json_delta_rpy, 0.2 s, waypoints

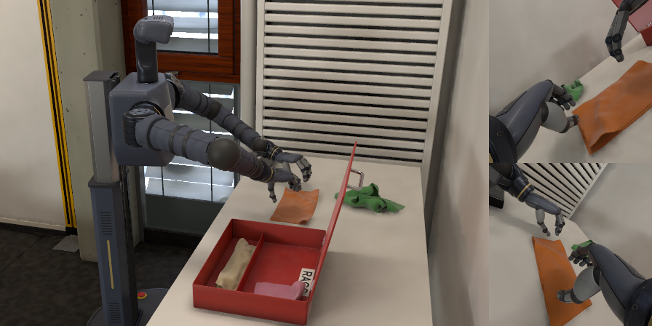R 520 -21 878, 21 26 -94, 73 60 33, 69, tips 15 5 124, 21 89 126, 4 89 126, -13 90 122, -27 91 108. L 593 153 853, 49 -34 -80, -71 37 -60, 18, tips 15 -30 124, 21 -63 125, 4 -63 125, -12 -64 121, -28 -66 109. Base. Camera 482 -1881 1747, -5 92 -38, 100 6 0

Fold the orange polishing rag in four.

{"right": {"position": {"x": 12.1, "y": 10.5, "z": -2.3}, "rotation": {"roll": -2.4, "pitch": 2.0, "yaw": 7.1}, "thumb": {"thumb_x": 0.1, "thumb_y": 0.0, "thumb_z": 0.0}, "index": {"index_x": 0.0, "index_y": 0.2, "index_z": 0.0}, "middle": {"middle_x": 0.0, "middle_y": 0.2, "middle_z": 0.0}, "ring": {"ring_x": -0.1, "ring_y": 0.0, "ring_z": -0.1}, "little": {"little_x": 0.1, "little_y": 0.1, "little_z": 0.3}}, "left": {"position": {"x": 6.5, "y": -1.8, "z": -2.5}, "rotation": {"roll": 0.5, "pitch": 0.0, "yaw": -1.1}, "thumb": {"thumb_x": 0.2, "thumb_y": -0.3, "thumb_z": -0.1}, "index": {"index_x": 0.0, "index_y": -0.2, "index_z": 0.0}, "middle": {"middle_x": 0.0, "middle_y": 0.3, "middle_z": 0.2}, "ring": {"ring_x": 0.0, "ring_y": 0.1, "ring_z": 0.0}, "little": {"little_x": -0.2, "little_y": -0.4, "little_z": 0.0}}}
